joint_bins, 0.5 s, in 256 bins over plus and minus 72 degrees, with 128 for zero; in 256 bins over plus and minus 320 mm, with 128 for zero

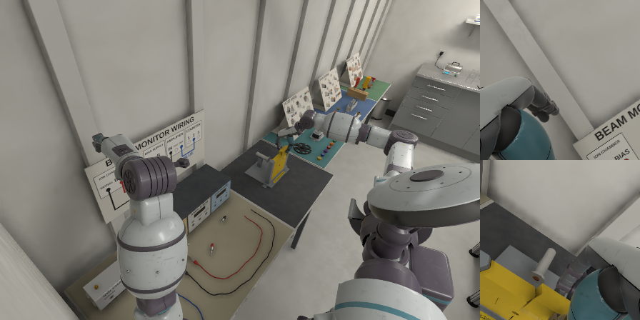R joints 115 101 -109 98 83 -56 9, 492 -739 187, -12 3 -99, 98 -18 -13, 19, tips 22 38 152, 29 77 155, 5 77 154. L joints 77 25 -17 107 38 -91 17, 766 163 609, 51 -16 -85, -81 25 -53, 119, tips 21 14 152, 30 -130 154, 6 -130 154. Torso joints 553. Base. Camera 269 527 1113, 28 -72 -64, -90 -43 9

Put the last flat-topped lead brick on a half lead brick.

126 127 127 127 128 131 128 9 128 128 128 128 128 128 128 128 128 128 128 128 128 128 128 128 255 128 128 128 128 128 128 128 128 128 128 128 128 128
